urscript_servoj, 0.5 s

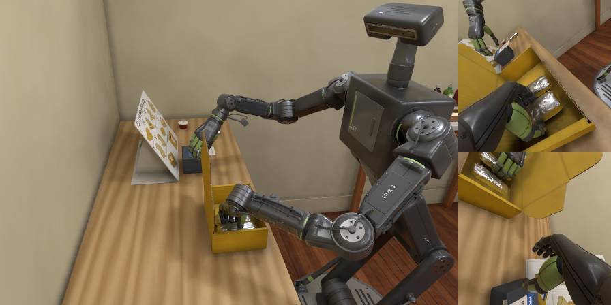R joints 37 45 -25 89 63 -67 -45, 573 -310 927, 28 -19 -94, 56 83 0, 61, tips 15 9 124, 21 85 125, 4 85 125, -13 85 121, -27 87 109. L joints 52 26 -62 78 84 -66 -52, 492 48 835, 0 -1 -100, -2 100 -1, 43, tips 15 -14 124, 21 -73 125, 4 -72 125, -13 -73 121, -27 -69 109. Torso joints 453. Base. Camera 657 888 1565, -14 -87 -47, -99 14 2
servoj([0.6510, 0.7860, -0.4338, 1.5604, 1.1072, -1.1775, -0.7910]) # right
rq_move(93) # right
set_thumb([0.015, 0.009, 0.124]) # right
set_index([0.021, 0.085, 0.125]) # right
set_middle([0.004, 0.085, 0.125]) # right
set_ring([-0.013, 0.085, 0.121]) # right
set_little([-0.027, 0.087, 0.109]) # right
servoj([0.9115, 0.4535, -1.0836, 1.3550, 1.4672, -1.1440, -0.9090]) # left
rq_move(140) # left
set_thumb([0.015, -0.014, 0.124]) # left
set_index([0.021, -0.073, 0.125]) # left
set_middle([0.004, -0.072, 0.125]) # left
set_ring([-0.013, -0.073, 0.121]) # left
set_little([-0.027, -0.069, 0.109]) # left
set_torso([0.453])
set_base([0.000, 0.000, 0.0000])

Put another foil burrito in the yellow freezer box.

rq_move(91) # right
set_thumb([0.015, 0.008, 0.124]) # right
servoj([0.8867, 0.4408, -1.0874, 1.3201, 1.4588, -1.1196, -0.9447]) # left
rq_move(179) # left
set_thumb([0.015, -0.020, 0.123]) # left
set_index([0.021, -0.071, 0.124]) # left
set_middle([0.004, -0.069, 0.125]) # left
set_base([0.000, 0.000, 0.0002])
